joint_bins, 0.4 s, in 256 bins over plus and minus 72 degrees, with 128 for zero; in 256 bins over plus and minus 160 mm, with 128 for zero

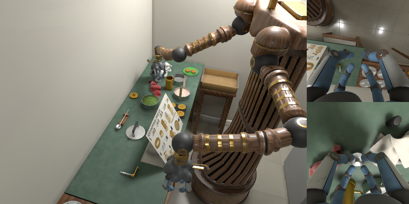R joints -16 66 107 80 -68 -70 91, 641 -518 44, 0 0 -100, -96 -29 0, 35, tips 0 -28 179, 27 0 179, 0 27 178, -27 0 179. L joints 95 88 -99 96 87 -81 -48, 498 720 304, 0 0 -100, -64 77 0, 40, tips 0 30 179, 29 0 179, 0 -30 179, -29 0 179. Torso joints 516. Base. Camera 575 1267 1246, 5 -76 -65, -100 -7 1

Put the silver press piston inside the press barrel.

128 128 128 127 128 128 128 46 128 128 128 128 128 128 128 128 128 128 128 128 128 128 128 128 128 128 128 52 128 128 128 128 128 128 128 128 128 128 128 128 128 128 128 128
